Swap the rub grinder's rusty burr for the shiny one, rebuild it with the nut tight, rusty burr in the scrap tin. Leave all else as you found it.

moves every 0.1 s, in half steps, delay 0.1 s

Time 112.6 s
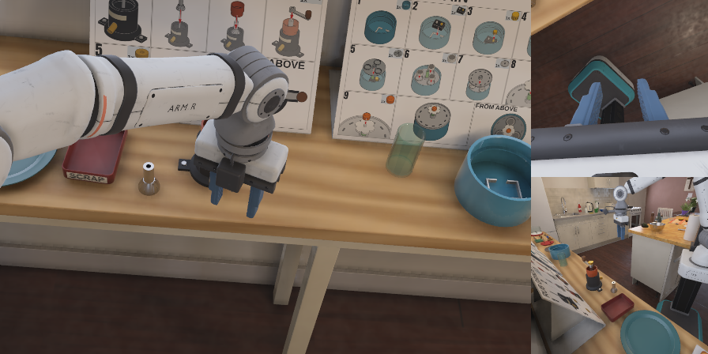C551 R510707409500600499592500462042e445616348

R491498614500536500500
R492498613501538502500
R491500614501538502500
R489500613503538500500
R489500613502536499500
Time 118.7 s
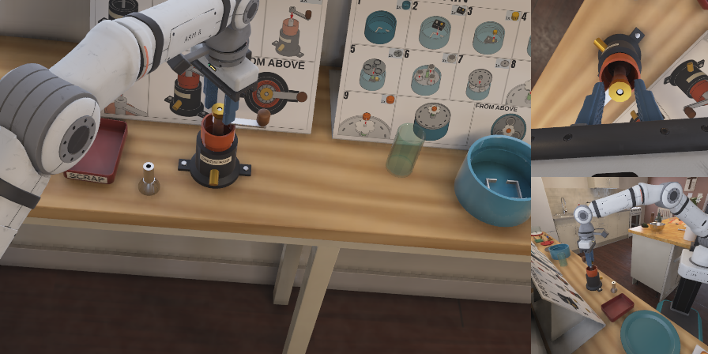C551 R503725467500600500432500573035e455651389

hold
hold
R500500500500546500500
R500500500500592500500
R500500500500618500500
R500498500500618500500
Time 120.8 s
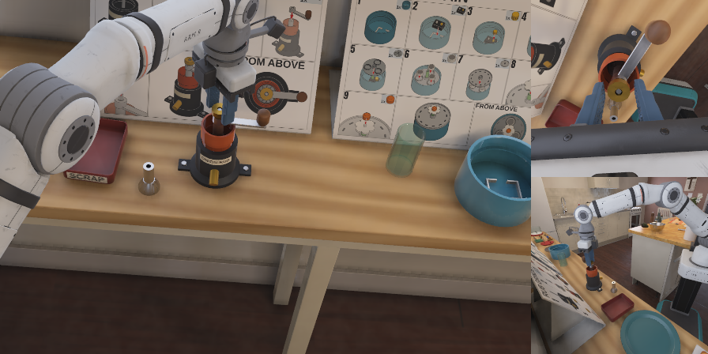C551 R503725467501600500549500413035e455650388

R500500500498618501500
R500500500500620500500
R499498498500620500500
R499498498500620500500
R500500500500620500500
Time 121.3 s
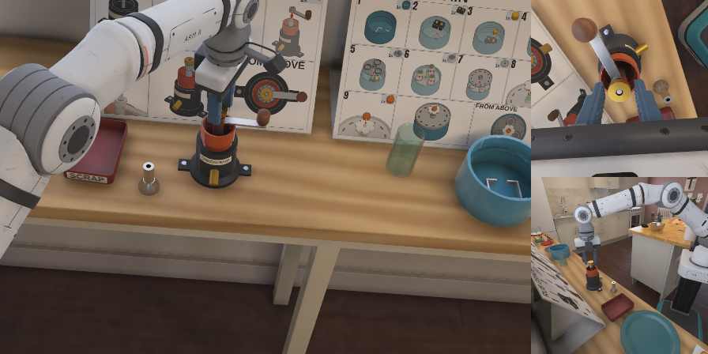C551 R503725466500600500451500413035e455650389

R500500500500620500500
R500500500501618502500
R500500500501618502500
R500500500500612500500
R500500500500574500500
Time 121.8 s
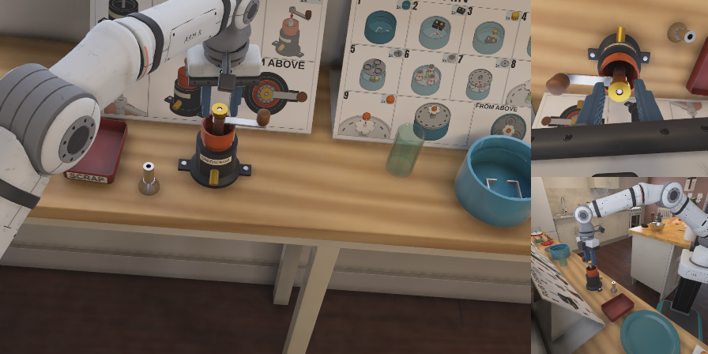C551 R503725467500600500400500507035e455650388

R500500500500532500500
hold
R502498499500500500465
R500500500
hold
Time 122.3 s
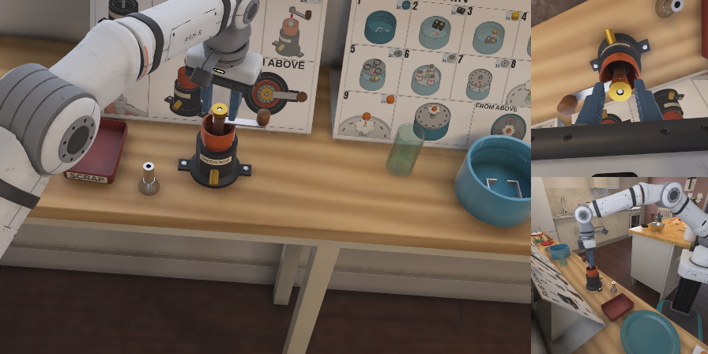C551 R504725467500600501405500530035e455650388

hold
hold
hold
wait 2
R502500499499454498500
R502500499499408498500
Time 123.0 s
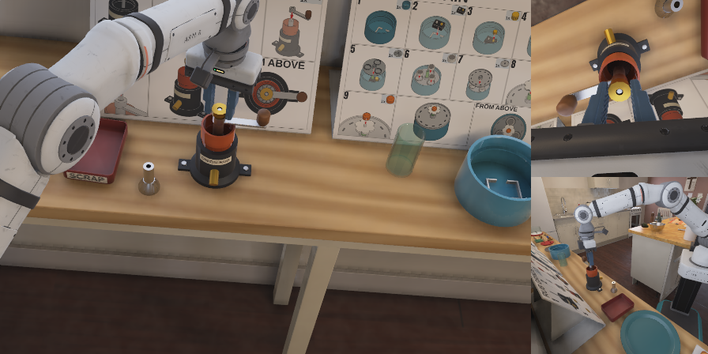C551 R503725467500600500402500521025e455650388

R502500499499382498500
R502498499500382500500
R502498499502380499500
R500498500502380499500
R500498500502380499500
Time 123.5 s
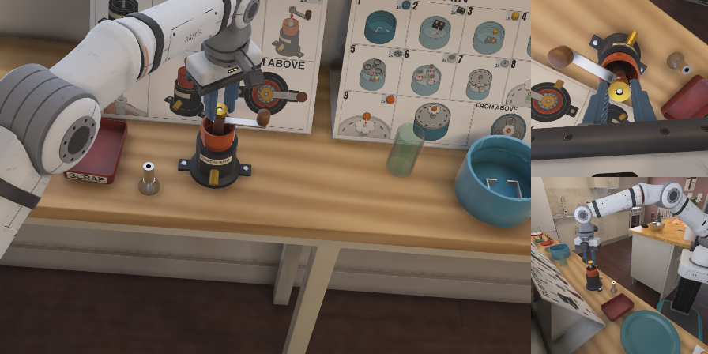C551 R503725467500600500424500435025e455651389

R500498500502380499500
R500498500502380499500
R500498500502380499500
R500498500502380499500
R499498498502380499500
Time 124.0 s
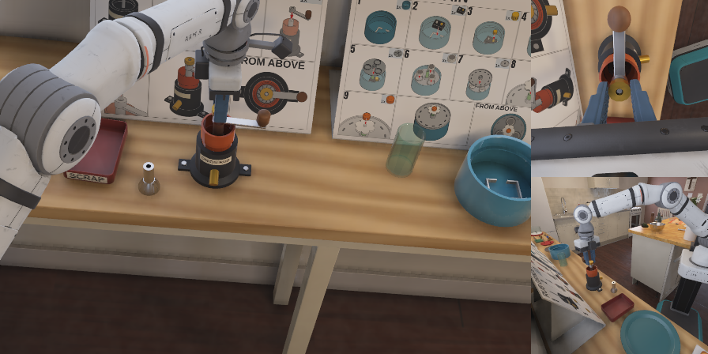C551 R503725467500600500517500401025e455651389

R500498497502382499500
R500498497500382500500
R500498497500380500500
R500498497500380500500
R500498497500380500500
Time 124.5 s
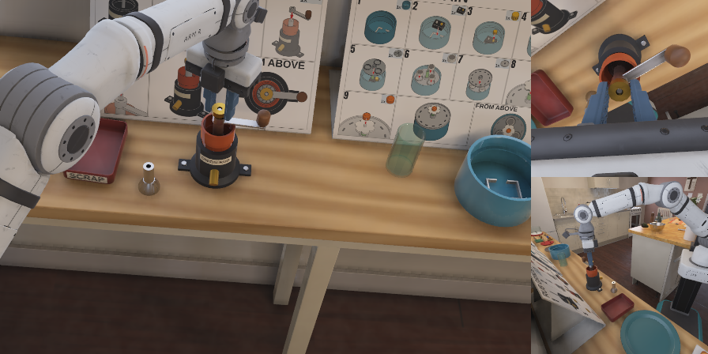C551 R503725467500600500593500464025e455650388

R500498497500380500500
R500498497500380500500
R500498497502380499500
R502498499502382499500
R502498499502382499500
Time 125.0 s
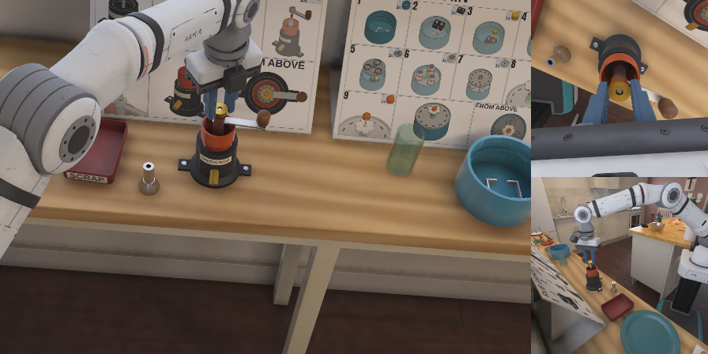C551 R503725467500600500579500561025e455650388

R502498499500380497500
R502498499500380497500
R502498499502380499500
R502498499502380499500
R502498499502380499500
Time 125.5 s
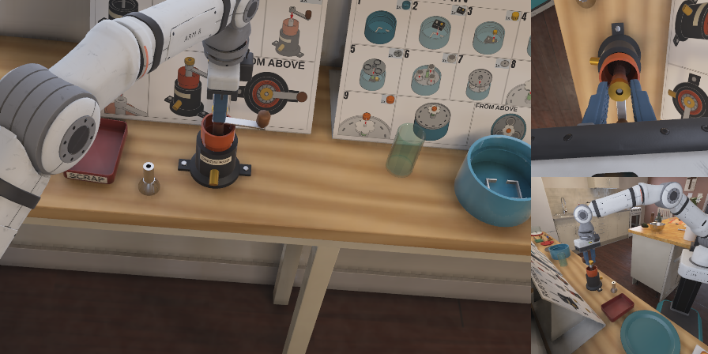C551 R503724467500600500489500599025e455651389

R502498499502388499510
R502498499500426500500
hold
hold
hold
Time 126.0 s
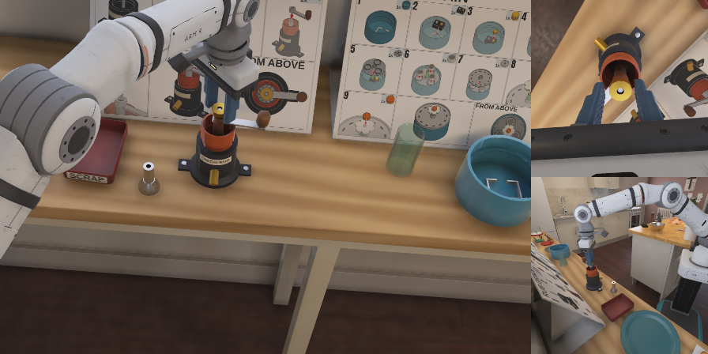C551 R504724467500600500432500573035e455651389

hold
R500500500500544500500
R500500500500590500500
R500500500500618500500
R500500500500620500500
R500500500500620500500
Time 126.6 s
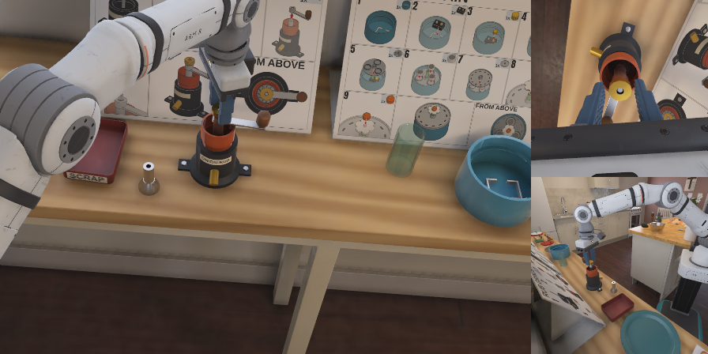C551 R504724467500600500475500597035e455651389

R500500500500620500500
R500500500500620500500
R500500500500618500500
R499500498501618502500
R499500498501620502500
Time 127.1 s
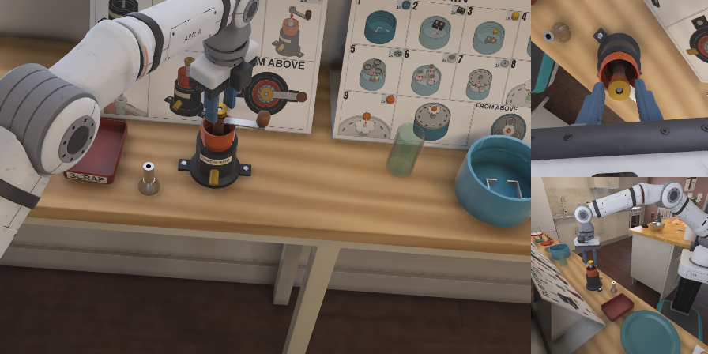C551 R504724467501600500570500572035e455650389

R500500500498620501500
R500500500498620501500
R500502500498620501500
R500498500500620500500
R500498500500618500500
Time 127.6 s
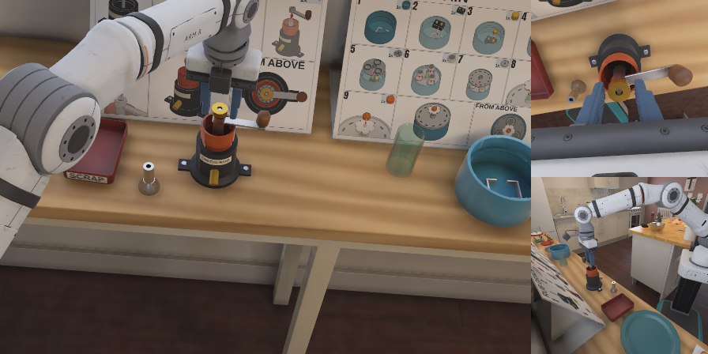C551 R503725467500600500597500477035e455650388

R500500500500618500500
R500500500501620502500
R500500500501620502500
R500500500500620500500
R499500498498618501500
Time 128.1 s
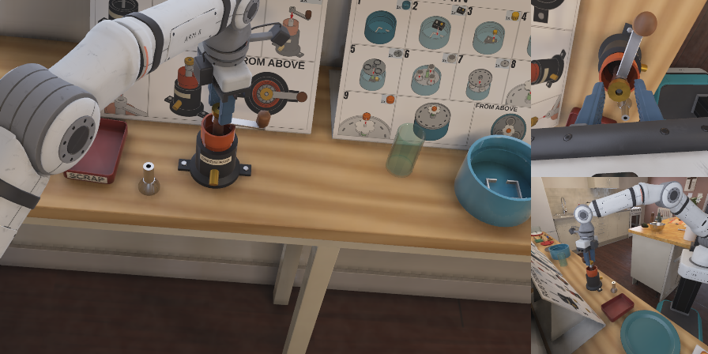C551 R504725467500600500531500405035e455650388

R499500498498618501500
R500500500500620500500
R501500502500620500500
R500498500500620500500
R502500499500620500500
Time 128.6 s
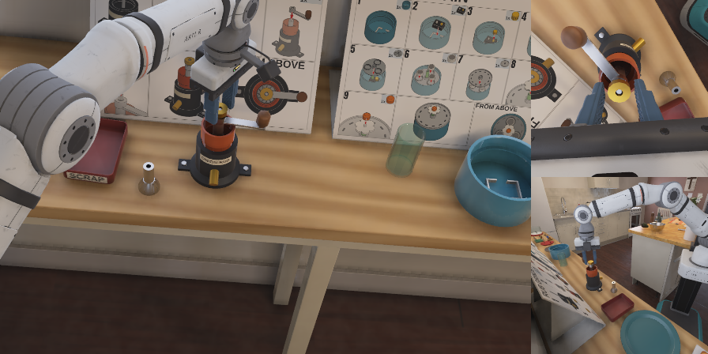C551 R503725467500600500434500425035e455651389

R500500500500620500500
R500500500500618500500
R500500500500612500500
R500500500500574500500
hold
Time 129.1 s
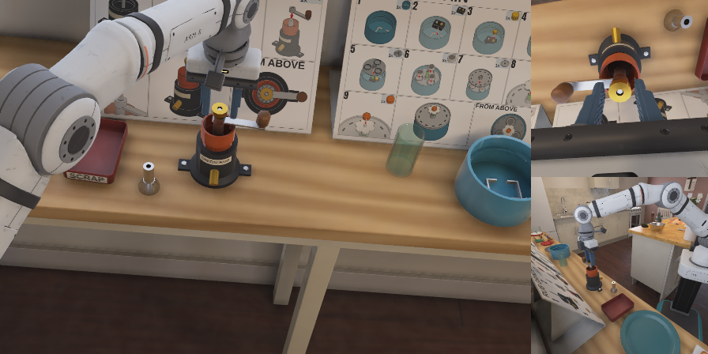C551 R503725467500600500401500516035e455651389

hold
R500498500500500500465
hold
hold
hold
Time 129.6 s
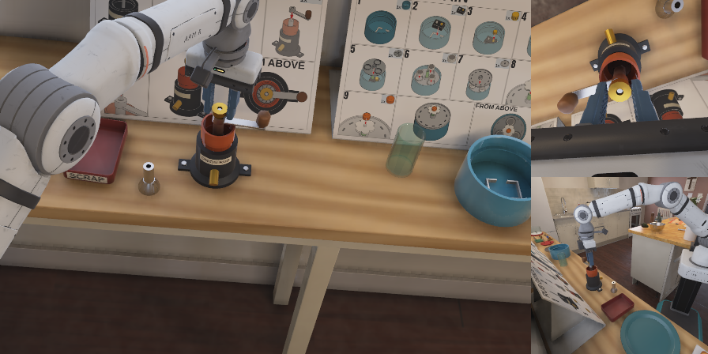C551 R503725467500600500404500529026e455651389

hold
hold
R502500499500454500500
R502500499500408500500
R502500499500382500500
R502500499502382499500
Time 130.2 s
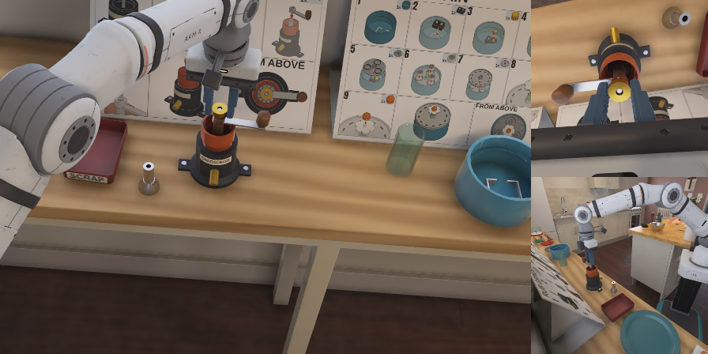C551 R503725467500600500400500500025e455651389

R502500499502382499500
R502500499500380500500
R502500499500380500500
R502500499502380499500
R502500499502380499500
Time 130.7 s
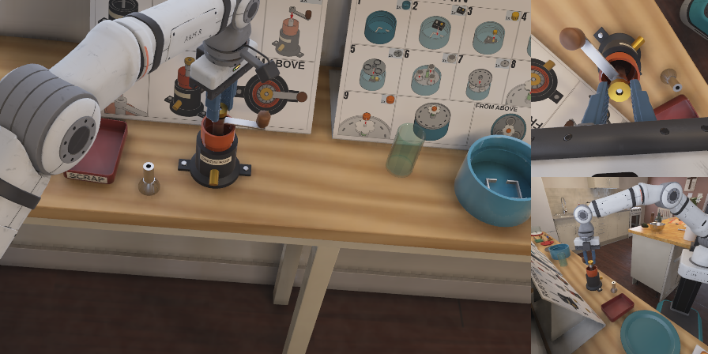C551 R503725467500600500448500415025e455651389

R502500499502380499500
R502500499502380499500
R502500499502380499500
R502500499502380499500
R502500499500382500500
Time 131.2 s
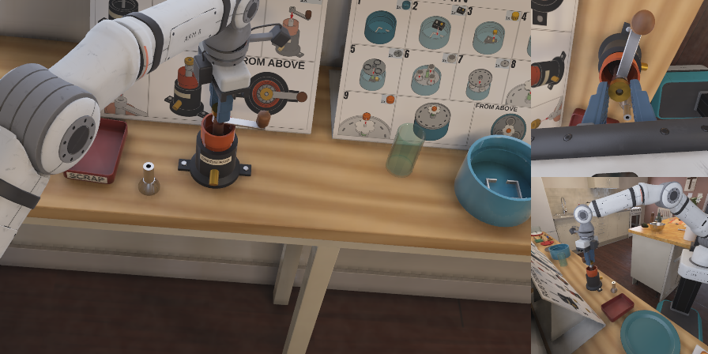C551 R503725467500600500546500411025e455650389

R502500499500382500500
R502500499500380500500
R502500499502380499500
R502500499502380499500
R502500499502380499500
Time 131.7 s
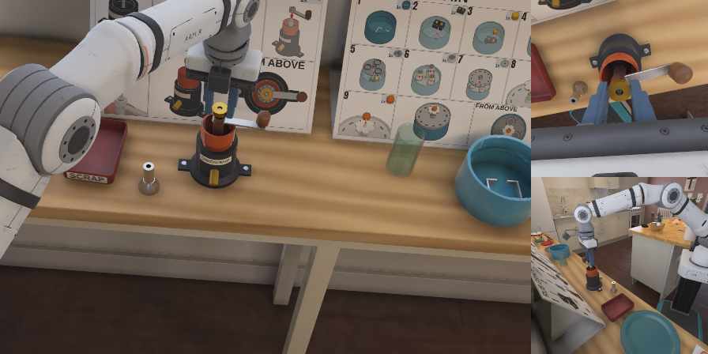C551 R503724467500600500600500494025e455651389

R502500499499380498500
R502500499500380497500
R502500499502380499500
R502500499502380499500
R502500499502382499500
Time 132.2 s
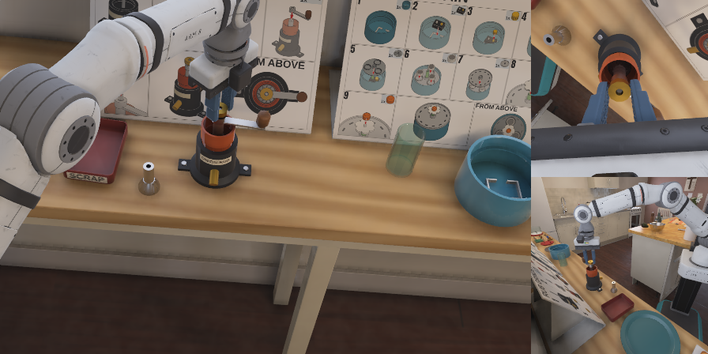C551 R503724467500600500557500582025e455651389

R502500499502380499500
R502500499502380499500
R502500499502380499500
R502500499502388499510
R502500499502426499500
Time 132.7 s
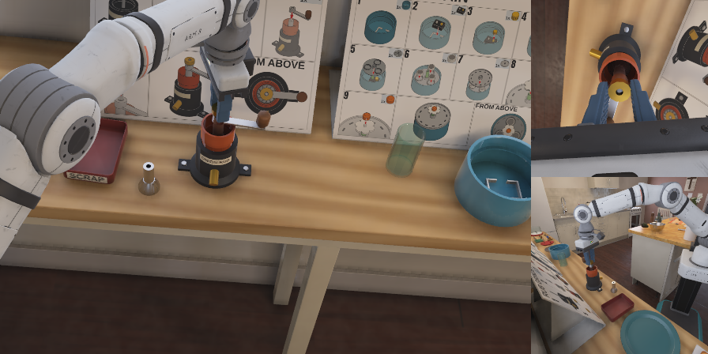C551 R503724467500600500459500591025e455651389

hold
R500498500500494500500
hold
hold
hold
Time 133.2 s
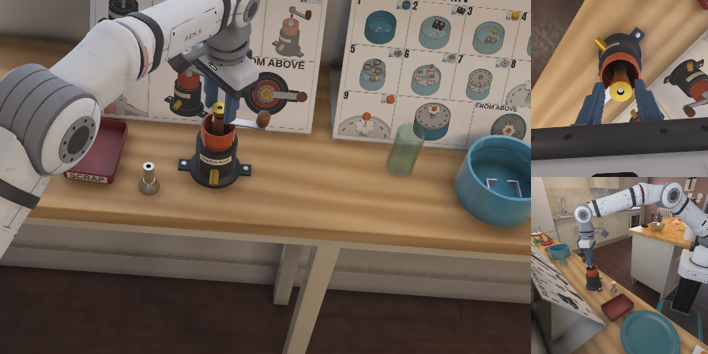C551 R504724467500600500431500573035e455651389

R497500500500546500500
R500500500500592500500
R500500500500618500500
R500500500500620500500
R500500500500620500500
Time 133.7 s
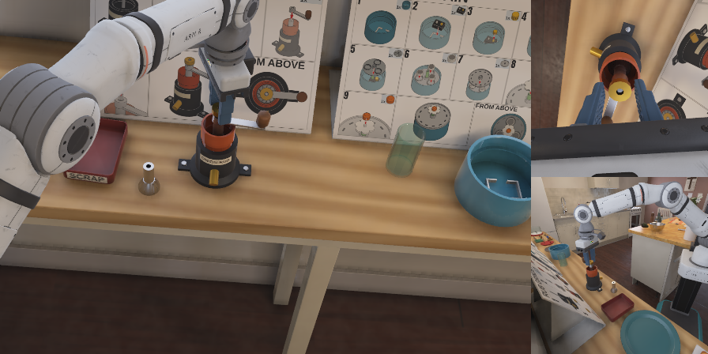C551 R504724467500600500474500597035e455650389

R500498500500620500500
R500498500501620502500
R500500500501620502500
R500500500498618501500
R499500498498618501500
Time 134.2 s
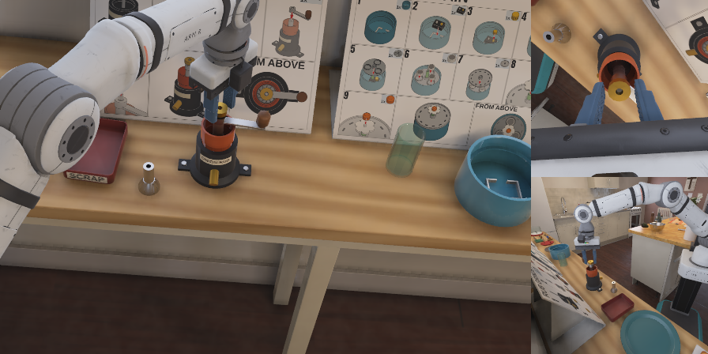C551 R503724467500600501570499571035e455650388

R500500500498620501500
R500498500500620500500
R502500499500620500500
R500500500500618500500
R499500498500620500500
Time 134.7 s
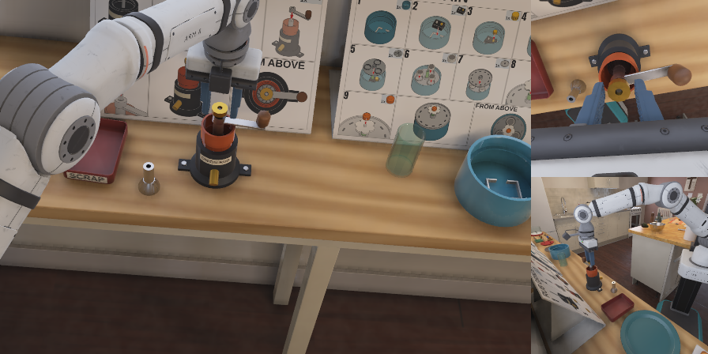C551 R504724467500600500597500477035e455650388

R500500500500620503500
R500500500501620502500
R500500500500618500500
R500498500500618500500
R500500500498620501500
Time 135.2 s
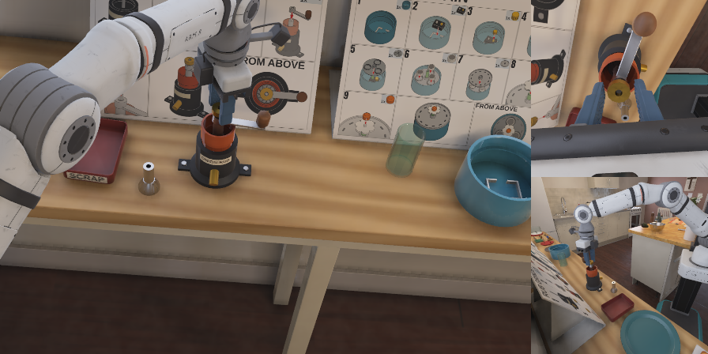C551 R504724467500600500531500405035e455650388

R502500499500620503500
R500500500500620500500
R500498500500620500500
R500498500500618500500
R500500500500618500500
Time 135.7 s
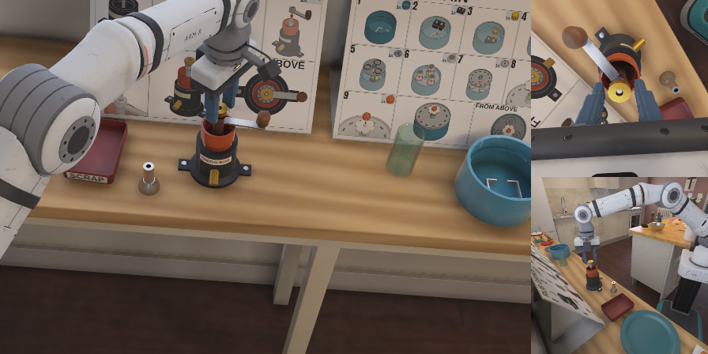C551 R503724467500600500434500425035e455651389

R500500500500620500500
R497500500500620500500
R500500500500612500500
R500498500500574500500
hold
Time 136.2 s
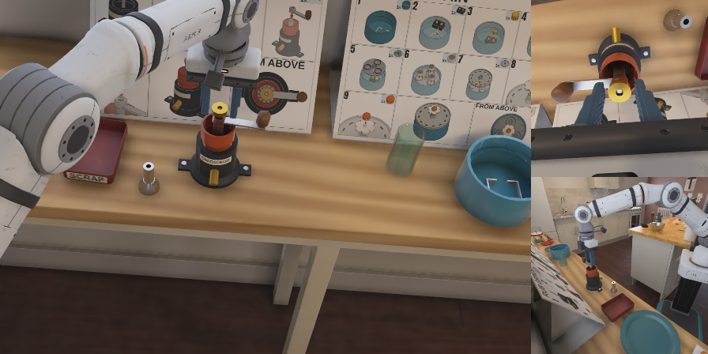C551 R503724467500600500401500516035e455650388

hold
R500500500500500500465
hold
hold
hold
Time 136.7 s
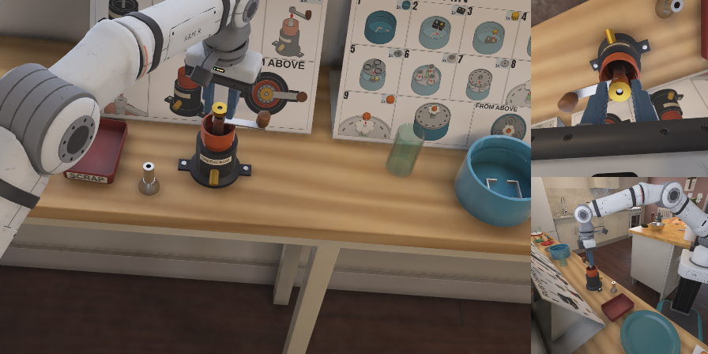C551 R503724467500600500404500529027e455650389

hold
hold
R502500499500454500500
R502500499500408500500
R502500499500382500500
R502500499500382500500
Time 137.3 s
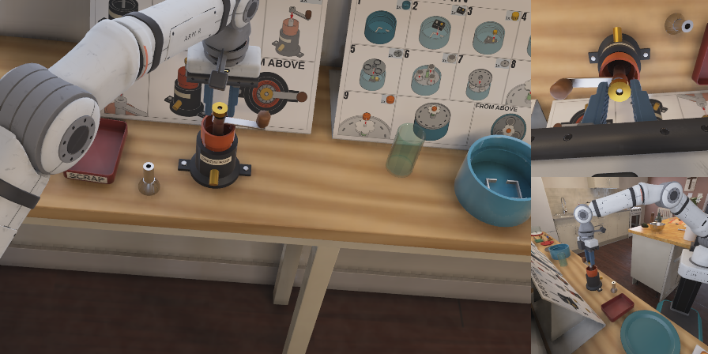C551 R503724467500600500400500490026e455650389

R502500499500380500500
R502500499502380499500
R502500499502380499500
R502500499502380499500
R502500499502380499500
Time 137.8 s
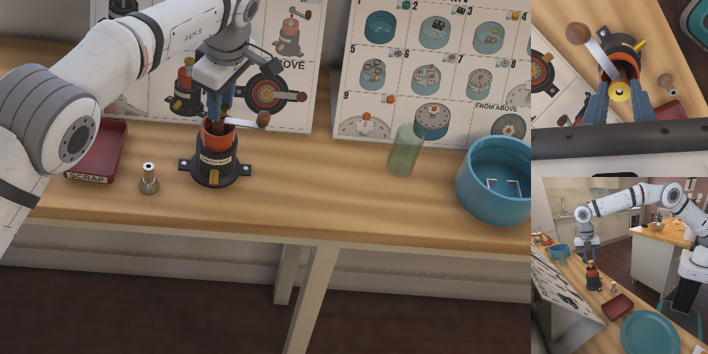C551 R503724467500600500457500410026e455650388

R502500499502380499500
R502500499502382499500
R502500499502382499500
R502500499502380499500
R502500499502380499500
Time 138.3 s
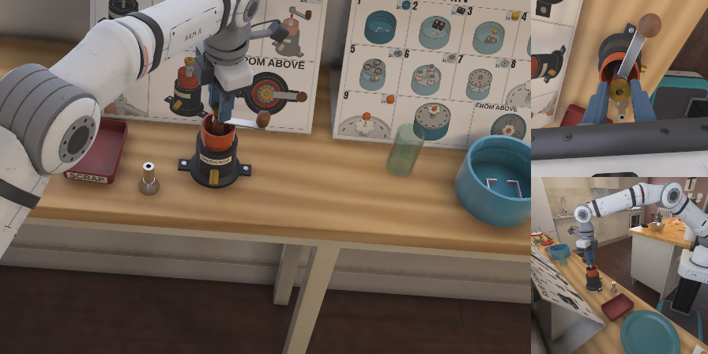C551 R503724467500600500555500416026e455651389

R502500499500380500500
R502500499500380500500
R502500499502380499500
R502500499502380499500
R502500499502380499500
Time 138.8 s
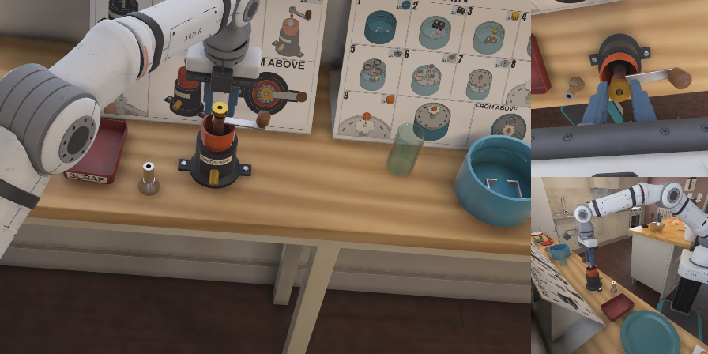C551 R503724467500600500600500504026e455651389

R502500499499380498500
R502500499500382497500
R502500499502382499500
R502500499502380499500
R502500499502380499500
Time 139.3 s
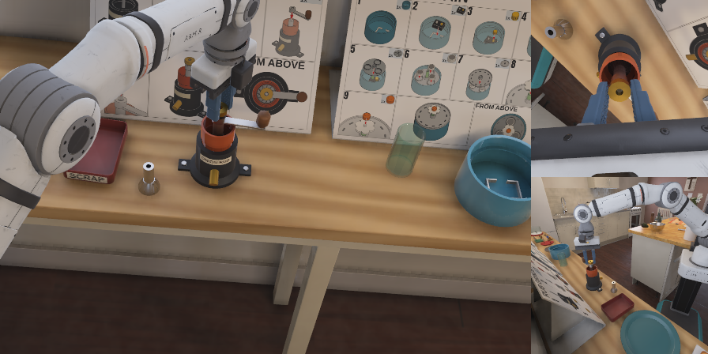C551 R503724467500600500548500588026e455651389

R502500499502380499500
R502498499502380499500
R502498499502380499500
R502498499502388499510
R502500499502426499500
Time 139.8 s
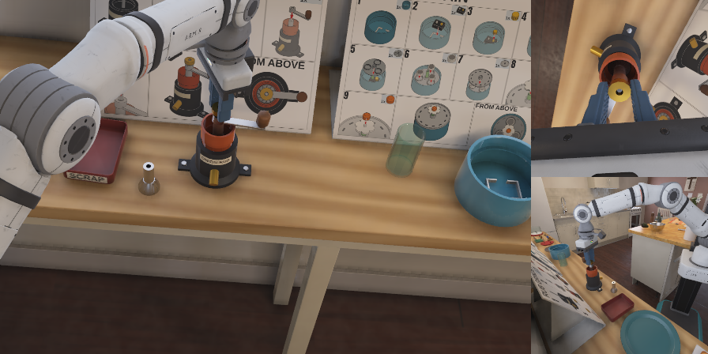C551 R503724467500600499450500587026e455651389

hold
hold
R498498501
R498498501500500500500
hold
hold
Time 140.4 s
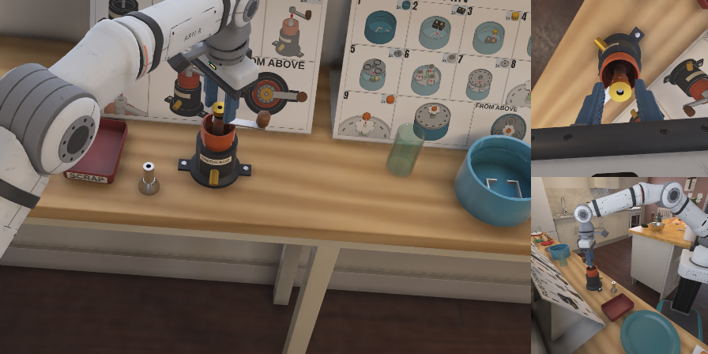C551 R503724467500600500432500573036e455650388

R500500500500546500500
R500500500500590500500
R500500500500616500500
R500500500501618502500
R500500500501620502500
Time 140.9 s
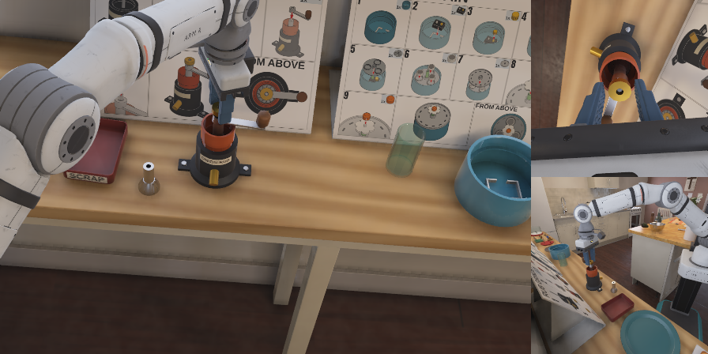C551 R503724467500600500474500597036e455650389

R502498499500620500500
R500500500498620501500
R500500500498620501500
R499500498498620501500
R500498497500620500500
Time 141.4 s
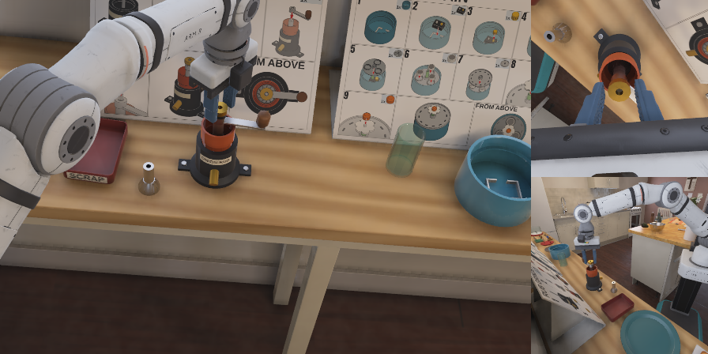C551 R503724467500600500569500572036e455651389

R499498498500620500500
R500500500500618500500
R500502500498618501500
R500500500498620501500
R500498500500620500500
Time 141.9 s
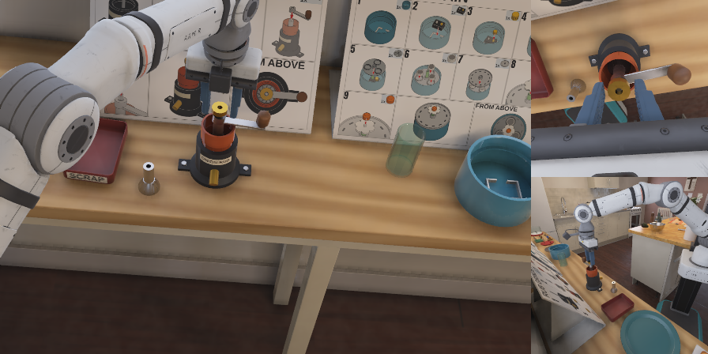C551 R503724467500600500598500478036e455650388

R500498500500620500500
R500500500501620502500
R500500500501620502500
R500500500500618500500
R500500500498618501500
